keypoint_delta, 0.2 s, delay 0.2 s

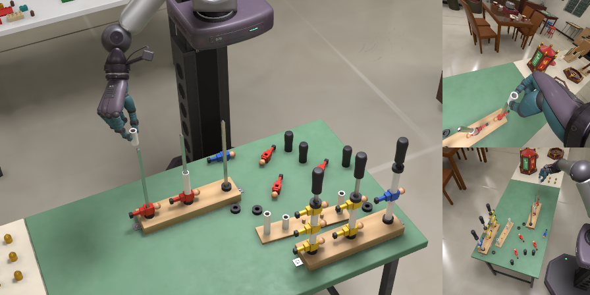R -271 1125 1281, 31 94 -15, -43 0 -90, 5, tips 15 34 124, 15 62 125, 7 45 63, -10 42 56, -22 42 51. Base. Camera 1464, -3 68 73, 100 4 0

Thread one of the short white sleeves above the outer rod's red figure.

R506516498497499496502499505t501507498i501493498m500500500r500500500l501499501 B500500500
